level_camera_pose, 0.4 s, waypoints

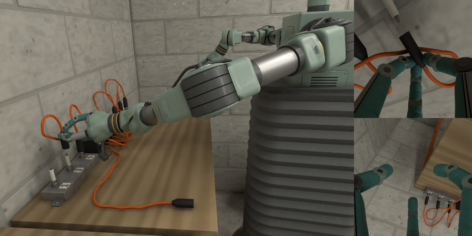R 145 238 1321, -50 84 22, -37 3 -93, 70, tips 0 -43 147, 37 22 147, -37 21 147. L -344 272 660, -98 18 11, -11 2 -99, 7, tips 0 24 144, 4 1 147, -4 4 146. Base. Camera 425, -1 34 94, 100 4 0
R536560580450584522463503407070t500500500i500500500m500500500 L414568415402518511489502401007t500500500i500500500m500500500 B500500500

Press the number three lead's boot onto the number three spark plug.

R536559580450584522463503407070i500500501 L413568415402517511489502401033t500479490i465517468m534513471
